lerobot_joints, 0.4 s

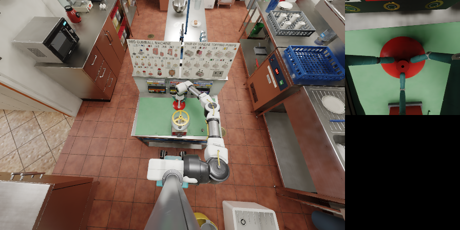R joints 76 11 -100 44 -90 71 -25, 656 -36 906, 0 0 -100, -53 -85 0, 46, tips 0 -30 168, 26 15 168, -25 15 168. Torso joints 525. Base. Camera 37 -2 2027, 40 3 -92, 6 -100 0
{"j1.pos": 75.9, "j2.pos": 11.5, "j3.pos": -100.3, "j4.pos": 43.7, "j5.pos": -90.5, "j6.pos": 71.0, "j7.pos": -24.6, "grip.pos": 26, "thumb_x.pos": 0.0, "thumb_y.pos": -29.6, "thumb_z.pos": 167.9, "index_x.pos": 25.6, "index_y.pos": 14.7, "index_z.pos": 167.7, "middle_x.pos": -25.0, "middle_y.pos": 14.7, "middle_z.pos": 167.7, "t1.pos": 525.2, "forward.pos": 0.0, "left.pos": 0.0, "turn_left.pos": 0.0}

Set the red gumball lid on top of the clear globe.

{"j1.pos": 75.8, "j2.pos": 11.5, "j3.pos": -100.3, "j4.pos": 43.8, "j5.pos": -90.6, "j6.pos": 70.7, "j7.pos": -24.6, "grip.pos": 20, "thumb_x.pos": 0.0, "thumb_y.pos": -23.6, "thumb_z.pos": 167.9, "index_x.pos": 20.6, "index_y.pos": 11.7, "index_z.pos": 167.7, "middle_x.pos": -21.5, "middle_y.pos": 12.2, "middle_z.pos": 167.7, "t1.pos": 525.3, "forward.pos": 0.0, "left.pos": -0.1, "turn_left.pos": 0.0}
